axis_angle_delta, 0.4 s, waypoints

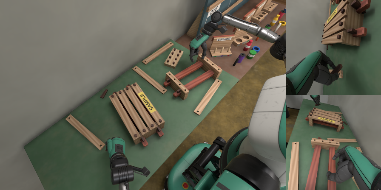R 509 -310 161, -33 3 -94, 51 85 -15, 26, tips 15 20 124, 15 78 125, 6 44 74, -10 40 66, -22 39 59. L 464 353 96, 40 32 -85, -67 74 -3, 5, tips 15 -32 124, 15 -61 125, 7 -44 67, -10 -42 60, -21 -41 54. Base. Camera 227 330 828, 42 -32 -85, -68 -73 -6

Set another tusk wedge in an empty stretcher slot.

right position: 2.1 5.6 2.5; rotation: -0.18 0.67 -0.72 16.8; gripper: 1.2; thumb: 0.0 0.7 0.0; index: 0.1 -1.1 0.0; middle: 0.0 0.0 0.0; ring: 0.0 0.0 0.0; little: 0.0 0.0 0.0
left position: 2.5 -8.1 5.9; rotation: 0.51 -0.42 -0.75 10.6; gripper: 0.0; thumb: 0.1 -0.5 -0.1; index: 0.1 0.5 -0.1; middle: 0.0 0.0 0.0; ring: 0.0 0.0 0.0; little: 0.1 0.0 0.0
